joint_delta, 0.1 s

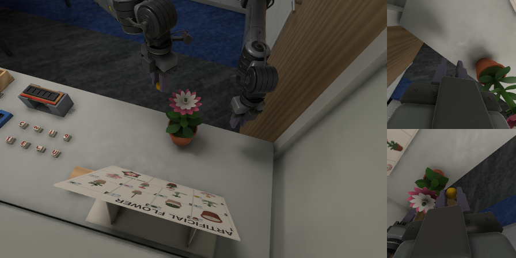R joints -20 11 -36 125 -15 -103 101, 222 -61 265, 0 0 -100, -75 -67 0, 26. L joints -21 4 -12 108 16 -87 8, 299 207 161, 0 0 -100, 20 -98 0, 26. Torso joints 706. Base. Camera 671 -39 731, -52 13 -85, 7 99 11

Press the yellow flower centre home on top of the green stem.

R571444459440500467528474 L500499501500500500499500 B500500500
